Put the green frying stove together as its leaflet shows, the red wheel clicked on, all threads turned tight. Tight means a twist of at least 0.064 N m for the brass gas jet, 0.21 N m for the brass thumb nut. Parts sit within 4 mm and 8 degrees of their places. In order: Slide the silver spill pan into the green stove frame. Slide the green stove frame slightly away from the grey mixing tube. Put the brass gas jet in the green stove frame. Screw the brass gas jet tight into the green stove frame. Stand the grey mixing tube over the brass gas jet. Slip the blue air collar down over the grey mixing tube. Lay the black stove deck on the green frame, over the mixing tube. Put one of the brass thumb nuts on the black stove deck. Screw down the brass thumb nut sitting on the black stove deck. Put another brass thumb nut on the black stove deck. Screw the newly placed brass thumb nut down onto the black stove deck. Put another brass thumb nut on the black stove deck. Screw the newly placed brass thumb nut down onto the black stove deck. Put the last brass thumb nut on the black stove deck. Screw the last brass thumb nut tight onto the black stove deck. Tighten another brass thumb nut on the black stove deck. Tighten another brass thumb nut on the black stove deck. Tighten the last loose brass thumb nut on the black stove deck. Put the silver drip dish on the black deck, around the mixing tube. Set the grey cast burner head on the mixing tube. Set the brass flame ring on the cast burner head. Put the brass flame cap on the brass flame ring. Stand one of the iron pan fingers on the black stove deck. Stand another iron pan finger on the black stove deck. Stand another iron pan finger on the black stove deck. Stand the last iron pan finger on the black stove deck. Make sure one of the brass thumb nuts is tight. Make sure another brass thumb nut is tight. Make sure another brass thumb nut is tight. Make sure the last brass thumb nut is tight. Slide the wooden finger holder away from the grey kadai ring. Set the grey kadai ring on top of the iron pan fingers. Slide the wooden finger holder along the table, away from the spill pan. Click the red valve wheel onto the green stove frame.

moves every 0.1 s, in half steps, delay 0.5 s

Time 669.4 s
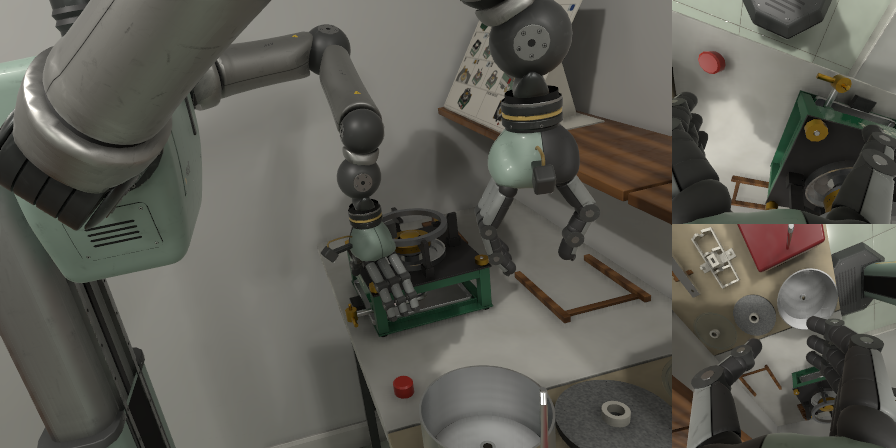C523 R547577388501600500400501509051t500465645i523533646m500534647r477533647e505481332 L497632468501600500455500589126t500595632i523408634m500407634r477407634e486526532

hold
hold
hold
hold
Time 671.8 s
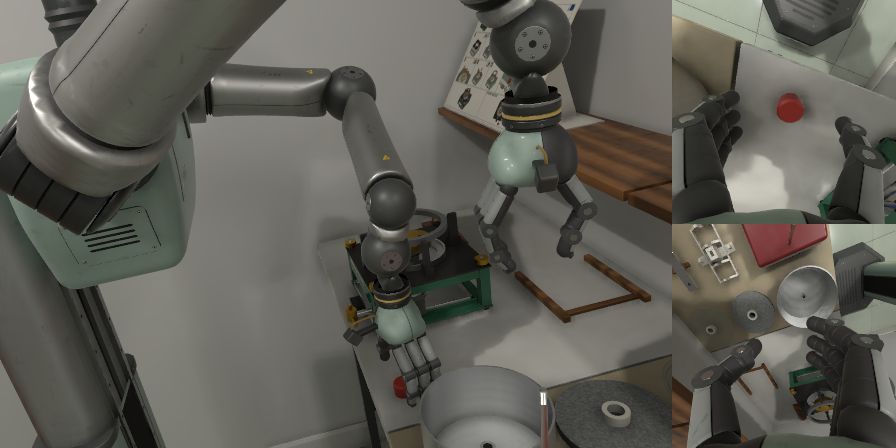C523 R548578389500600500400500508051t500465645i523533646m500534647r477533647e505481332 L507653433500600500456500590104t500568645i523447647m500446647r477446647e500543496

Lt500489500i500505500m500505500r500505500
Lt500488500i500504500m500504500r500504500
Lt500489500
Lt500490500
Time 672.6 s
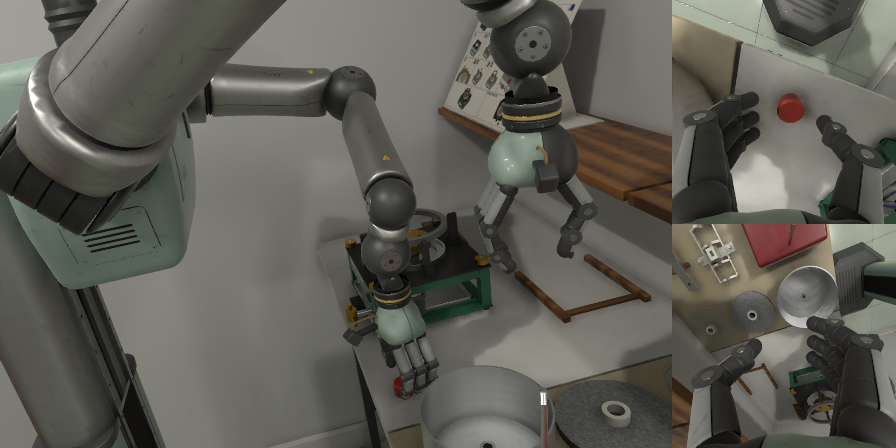C523 R548578389500600500400500508051t500465645i523533646m500534647r477533647e505481332 L507653433500600500456500590060t500544645i523466647m500466647r477466647e500543496

L494502506t500499500m500500499
L489508511t500497500m500499500
L491522511i500501500m500501500r500501500
L494534506t500499500i500500499m500500501r500499500
L496528502t500498500i500499500m500499500e497512492
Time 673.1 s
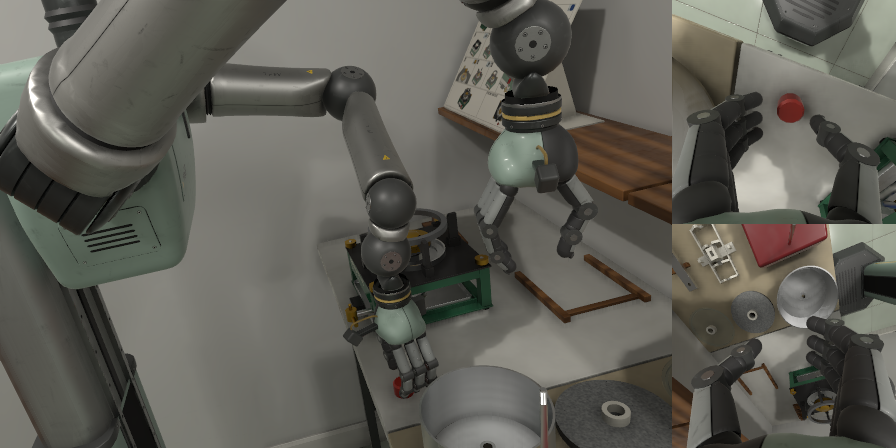C523 R548578389500600500400500508051t500465645i523533646m500534647r477533647e505481332 L507653433500600500456500590053t500539645i523468647m500468647r477468647e500543496

Lt500498500i500499500m500499500r500499500
hold
hold
hold
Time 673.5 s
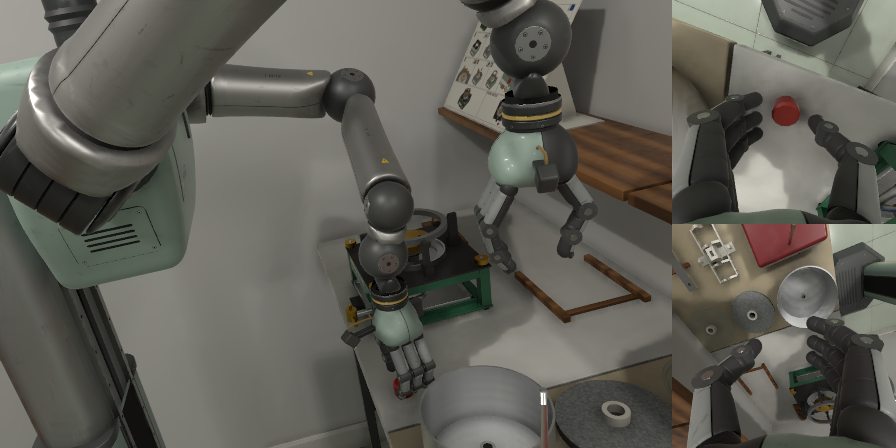C523 R548578389500600500400500508051t500465645i523533646m500534647r477533647e505481332 L505656435500600500456500590051t500536645i523468647m500468646r477468647e499546497

hold
Lt500497500i500503500m500503500r500503500
Lt500494500i500506500m500506500r500506500
Lt500490500i500510500m500509500r500509500
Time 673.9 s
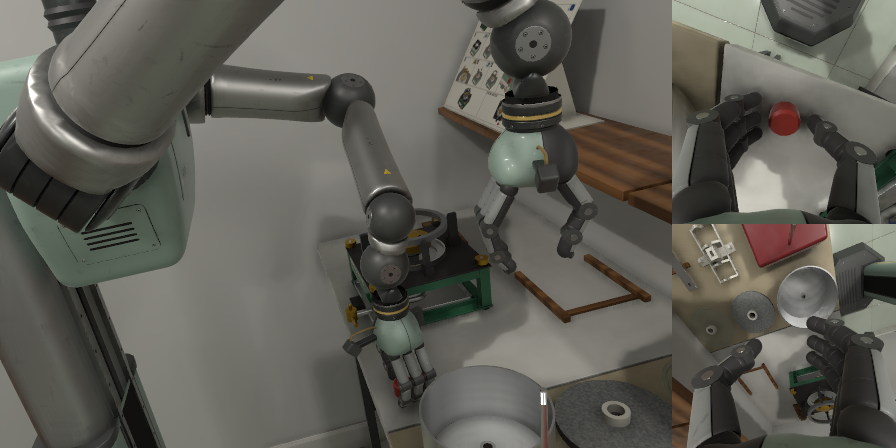C523 R548578389500600500400500508051t500465645i523533646m500534647r477533647e505480332 L505659435500600500457500590050t500535645i523467647m500467647r477467647e499546496

Lt500488500i500511500m500511500r500511500
Lt500497499i500502500m500501500r500501500
Lt500490497i500505499m500505499r500505499
Lt500484494i500507497m500509497r500507497
Lt500476491i500512496m500514496r500513496
Lt500479492m500516496
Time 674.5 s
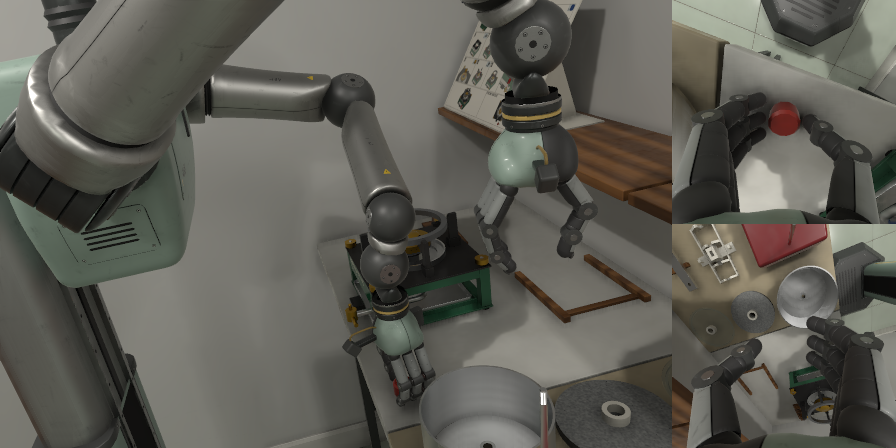C523 R548578389500600500400500508051t500465645i523533646m500534647r477533647e505481332 L505659435500600500456500590035t500527645i523476647m500475647r477475647e499546496

Lt500482493i500507498m500520494r500508498
Lt500485494i500506499m500524493
Lt500486495i500505499r500503500
Lt500488495i500504499m500521494r500501500
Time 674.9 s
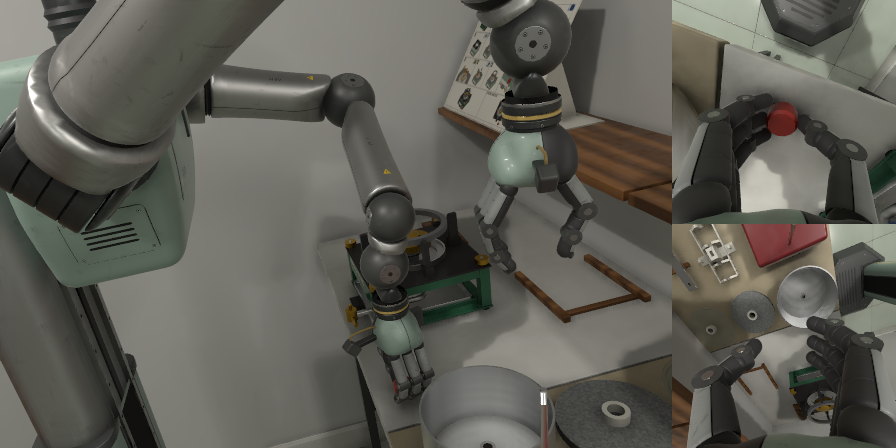C523 R548578389500600500400500508051t500465645i523533646m500534647r477533647e505481332 L505659435500600500456500590029t500520643i523483645m500473647r477483645e499546496

L496490504500502500500t500489496i500502499m500516496
L493460513500508500500t500490497i500501500m500515497r500499501
L486434529500516500500t500491497m500517495
L470428560500524500500t500492497i500501500m500519495
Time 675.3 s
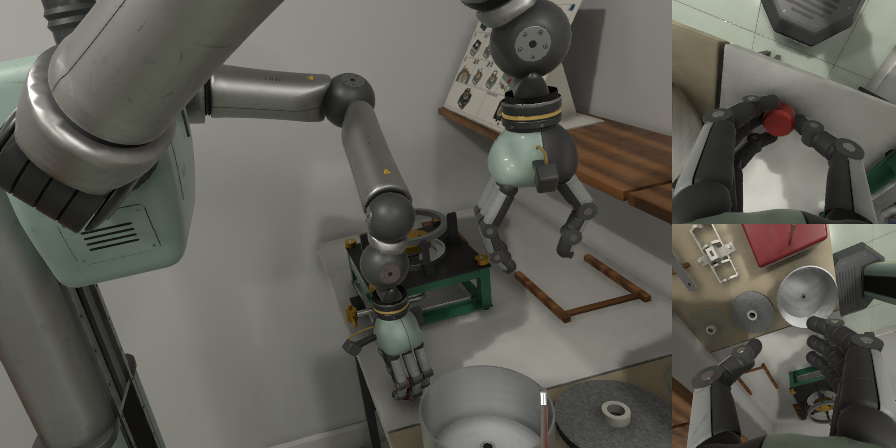C523 R548578389500600500400500508051t500465645i523533646m500534647r477533647e505481332 L505659435500600500456500590029t500519643i523487644m500472647r477487644e499546496

L456430585500528500500t500492498i500501500m500517496
L451438600500530500500t500493498i500499500m500515496e472438592
L451446602500528500500r500499500
L451446604500526500500t500493498
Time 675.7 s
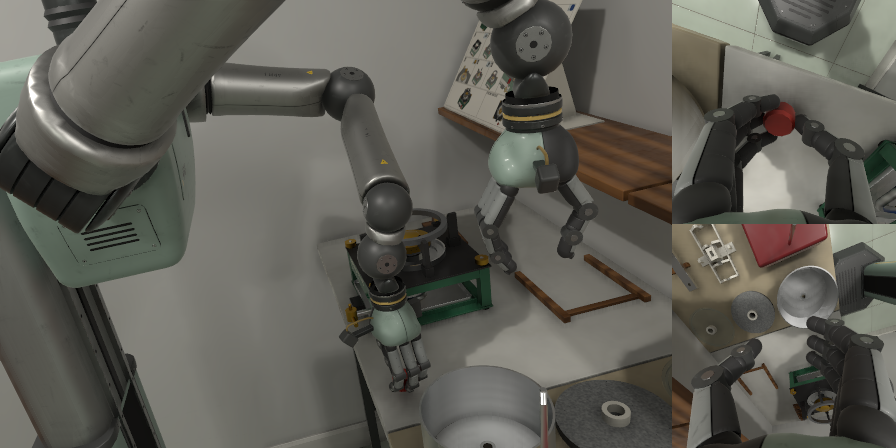C523 R548578389500600500400500508051t500465645i523533646m500534647r477533647e505481332 L505653436500600500460500592029t500519644i523486644m500472648r477486645e499544498

L455452603502526502500m500515496
L459462607502526502500t500494498
L469480600500524500500e418474590
L487512575500518500500e442498558
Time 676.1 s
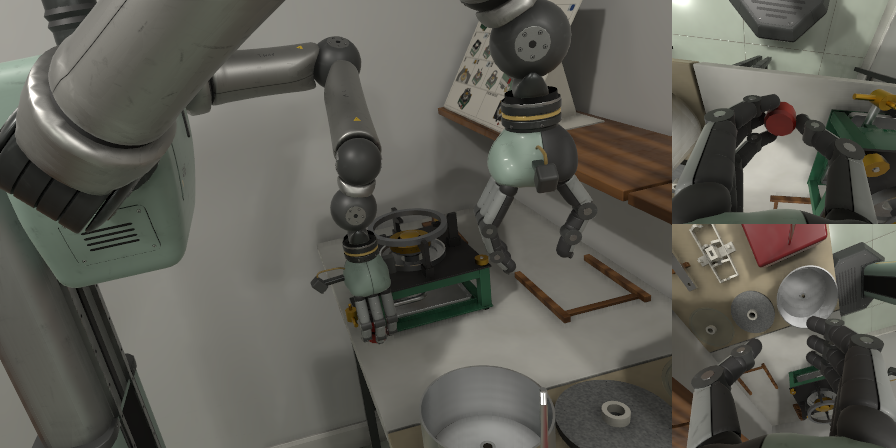C523 R548578389500600500400500508051t500465645i523533646m500534647r477533647e505481332 L494637458501600500483501599030t500521644i523486645m500473647r477486645e493528521

L499532542502510500500t500492498r500501500e468528530
L501524518502504502500
hold
hold
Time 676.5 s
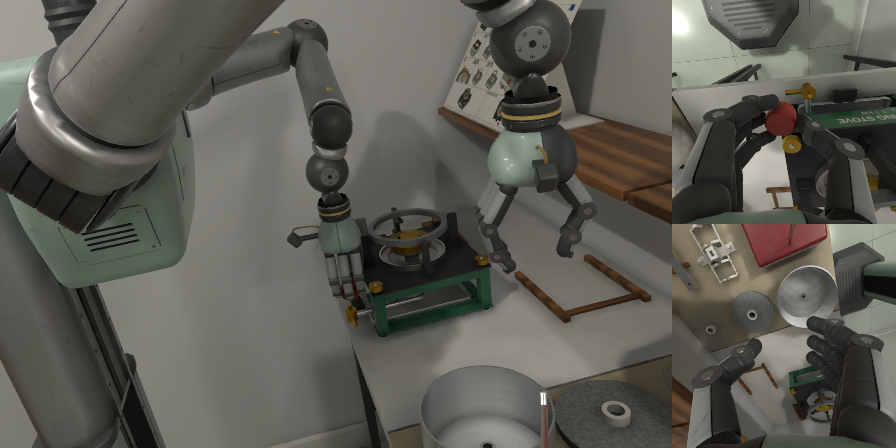C523 R548577389500600500400500508051t500465645i523533646m500534647r477533647e505481332 L485629481501600499502501600030t500521645i523485645m500474647r477485645e475520544

hold
Lt500492498
L498500500t500493498r500499500
L498512500
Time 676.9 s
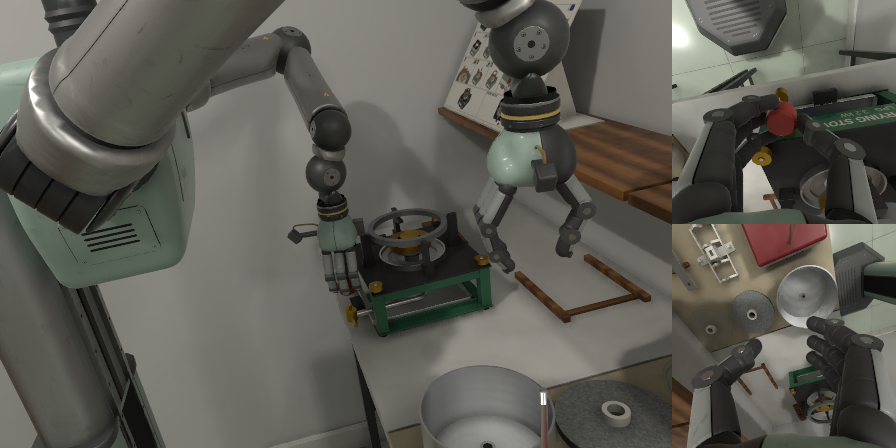C523 R548578389500600500400500508051t500465645i523533646m500534647r477533647e505481332 L485634487500600500507500600030t500522645i523485645m500474647r477486645e471524548

L498526498498500498500
L496532498496500498500
L494530500496500500500
L494518500
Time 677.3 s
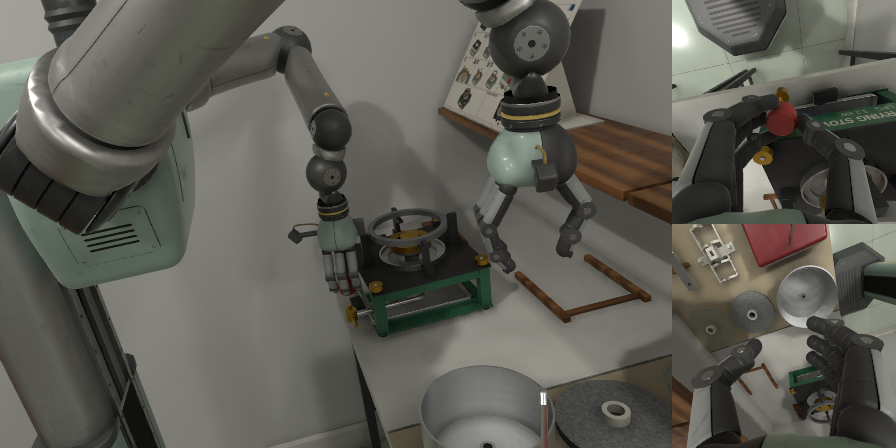C523 R548577389500600500400500508051t500465645i523533646m500534647r477533647e505481332 L485634487500600500507500600030t500522645i523485645m500474647r477486645e471524547

L496506498
L498500498
hold
hold
